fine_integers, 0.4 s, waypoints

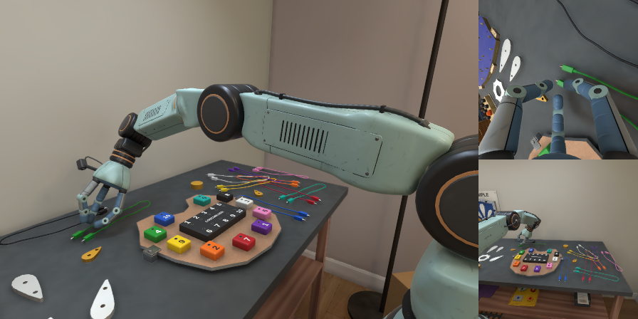R 666 76 808, -1 60 -80, 2 -80 -60, 21, tips 0 -18 147, 16 9 146, -16 9 147. Base. Camera 32 391 1143, 53 -80 -27, -83 -56 3
66636,7638,80756,-25000,-344,15,2074,0,-1846,14652,1592,886,14601,-1606,906,14666,0,0,0

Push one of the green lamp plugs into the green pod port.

66583,8491,78047,-24078,685,-286,2079,0,-1869,14661,1606,872,14598,-1630,932,14678,-14,-17,0
